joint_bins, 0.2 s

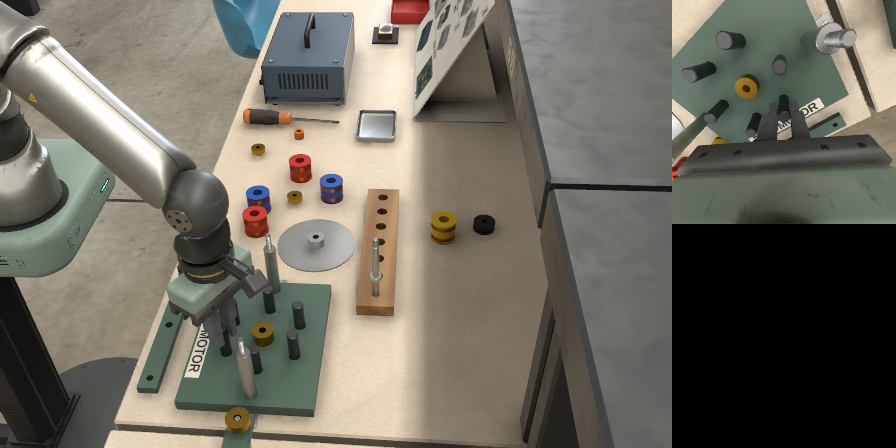R joints 57 36 30 98 -22 51 13, 479 -304 62, 0 0 -100, -50 -87 0, 15. Torso joints 524. Camera 726 -932 782, -10 76 -64, 99 10 -4

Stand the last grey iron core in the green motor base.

127 129 127 129 127 126 128 0 128
